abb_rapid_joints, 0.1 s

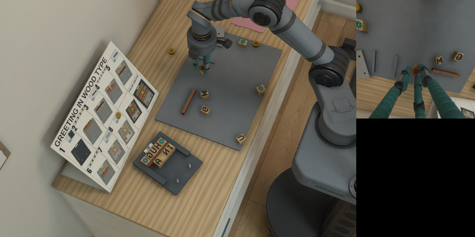R joints 54 -55 42 87 -16 60 -72, 575 -118 78, 0 0 -100, -83 55 0, 27. Torso joints 724. Base. Camera 142 825 1644, 24 -40 -88, -91 -41 -6
MoveAbsJ [53.9,-54.9,41.9,86.7,-15.8,59.8,-71.7], vmax, fine, tool0;
g_MoveTo 26.6;
Set_torso [723.7];
Set_base [0.0,0.0,0.0];

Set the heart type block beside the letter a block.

MoveAbsJ [51.2,-55.7,38.9,87.5,-16.7,62.4,-58.2], vmax, fine, tool0;
g_MoveTo 20.8;
Set_base [0.0,0.1,0.0];
